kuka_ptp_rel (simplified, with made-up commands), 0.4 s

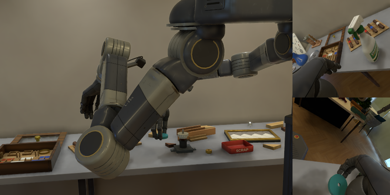R joints 18 72 -87 53 111 -78 -89, 508 -30 93, -1 -1 -100, -48 88 0, 45, tips 14 16 125, 24 76 125, 6 76 125, -10 42 59, -22 41 53. L joints 68 50 -64 125 42 -98 28, 429 260 224, 0 0 -100, -100 0 0, 96, tips 15 12 123, 21 -106 124, 4 -106 125, -13 -107 122, -28 -104 102. Torso joints 565. Base. Camera -469 762 487, 79 -58 -20, -60 -80 -3

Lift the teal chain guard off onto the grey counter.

R: PTP_REL {A1 -2.47, A2 -6.07, A3 -1.89, A4 -6.49, A5 -1.02, A6 6.12, A7 -3.47}
R: GRIP(30.1)
L: PTP_REL {A1 0.20, A2 -0.19, A3 -0.16, A4 0.01, A5 -0.12, A6 0.15, A7 -0.16}
SET_torso({t1 0.8})
